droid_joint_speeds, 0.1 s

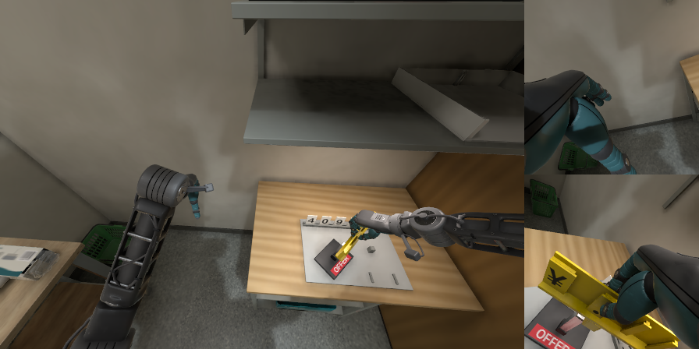R joints -8 123 -33 123 -11 5 106, 409 -422 269, 3 -1 -100, 88 47 3, 5, tips 16 34 125, 22 54 126, 5 55 125, -13 53 121. L joints 49 9 -31 97 14 -101 32, 619 89 391, 0 0 -100, -100 0 0, 96, tips 15 12 123, 21 -106 124, 4 -106 125, -13 -107 122. Torso joints 513. Base. Camera 237 -22 859, 67 -19 -72, -28 -96 0

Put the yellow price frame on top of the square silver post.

[-0.08, 0.00, 0.11, 0.02, 0.02, 0.00, 0.01, 1.00, 0.000, 0.000, 0.000, 0.000, 0.000, 0.000, 0.000, 0.000, 0.000, 0.000, 0.000, 0.000, 0.00, 0.00, 0.00, 0.00, 0.00, 0.00, 0.00, 0.00, 0.000, 0.000, 0.000, 0.000, 0.000, 0.000, 0.000, 0.000, 0.000, 0.000, 0.000, 0.000, 0.000, 0.000, 0.000, 0.00]
